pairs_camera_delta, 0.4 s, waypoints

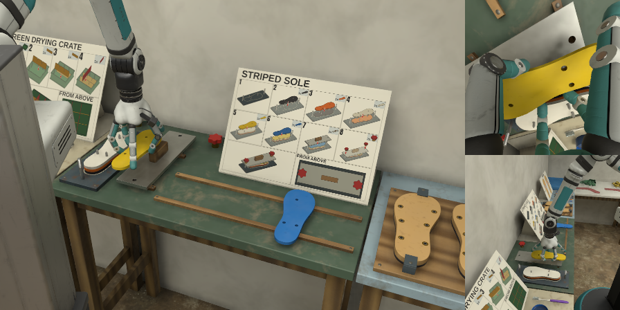R -267 -22 1354, -1 86 52, -97 -12 19, 67, tips 0 -41 146, 105 -34 136, 24 34 146, -25 34 146, -104 -34 136. Base. Camera 767, 1 -85 -52

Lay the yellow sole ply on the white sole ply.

position x=-77 y=-22 z=+44 rotation rx=+0.1 ry=-0.6 rz=+0.2 grip=-4 thumb thumb_x=+0 thumb_y=+2 thumb_z=-1 index index_x=+3 index_y=-1 index_z=-3 middle middle_x=-1 middle_y=-2 middle_z=-1 ring ring_x=+1 ring_y=-1 ring_z=+0 little little_x=+0 little_y=+0 little_z=-1 | base forward=+0 left=+0 turn_left=+0.0
